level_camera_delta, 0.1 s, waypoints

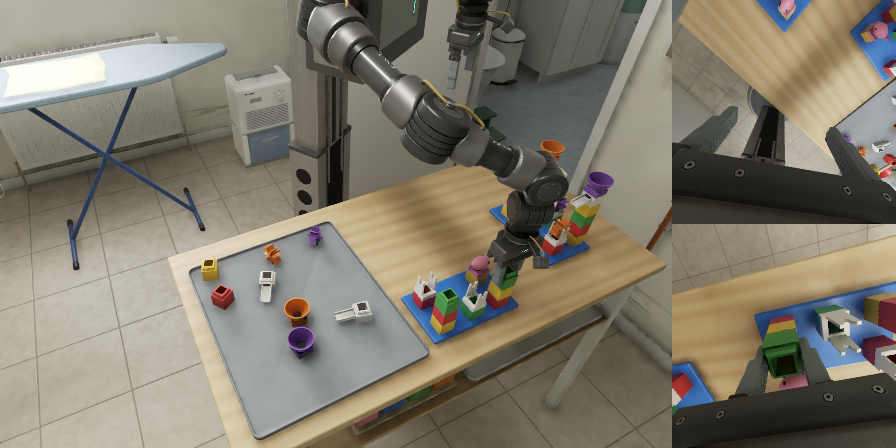R 396 844 739, 0 100 -1, -89 0 -45, 37. L 314 542 1141, 0 100 0, -53 0 -85, 110. Base. Camera 953, 0 68 74, 100 -1 0

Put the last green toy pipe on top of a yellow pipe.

R499502500501500500492 L501500498500500500500 B500500500
